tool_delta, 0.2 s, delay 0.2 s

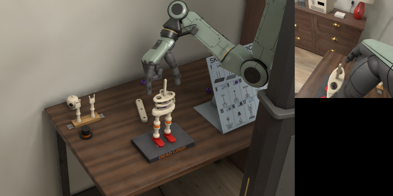R 86 964 1374, 21 92 -32, -85 1 -52, 67, tips 19 -3 149, 19 115 150, 8 52 89, -13 48 79. Base. Camera 1216, 2 60 80, 100 -3 0

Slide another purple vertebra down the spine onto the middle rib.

R501500498500500500483t500512500i500488500m500500500r500500501 B500500500
